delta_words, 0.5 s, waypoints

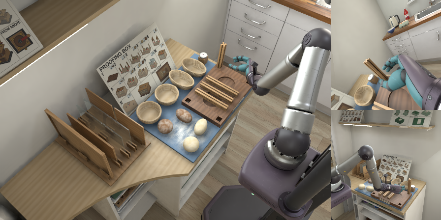R 333 1120 1068, -74 37 57, 61 -1 79, 31, tips 15 24 124, 24 70 125, 6 70 125, -10 40 66, -21 39 59. Base. Camera 1283, -1 82 57, 100 1 0

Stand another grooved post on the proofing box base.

R left 31 down 10 near 35 tipnear 21 cw 1 tipright 29 open 1t500500500i500500500m500499500l500500500 B500500500
